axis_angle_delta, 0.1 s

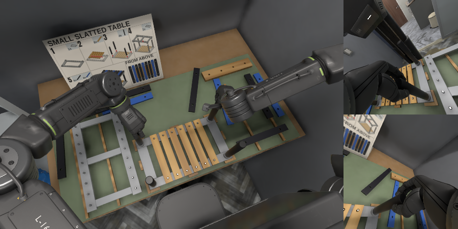R 445 -181 198, 0 0 -100, 88 -47 0, 18, tips 13 21 104, 20 51 105, 5 52 105, -9 36 47, -18 35 42. L 442 140 198, -1 0 -100, 92 40 -1, 17, tips 12 -22 104, 20 -52 106, 5 -52 105, -8 -36 47, -19 -35 43. Base. Camera 211 103 847, 35 -15 -92, -35 -94 2

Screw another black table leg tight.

right position: -0.1 0.0 0.2; rotation: 0.01 0.04 1.00 1.5; gripper: 0.5; thumb: 0.0 0.1 0.0; index: -0.1 0.0 0.0; middle: -0.1 0.0 0.0; ring: 0.0 0.0 0.0; little: 0.0 0.0 0.0
left position: -0.2 0.1 0.2; rotation: 0.31 -0.27 0.91 1.6; gripper: 0.5; thumb: 0.0 0.1 0.0; index: 0.0 -0.1 0.0; middle: 0.0 -0.1 0.0; ring: 0.0 0.1 0.0; little: 0.1 0.1 0.1
base: 0.0 0.0 0.0
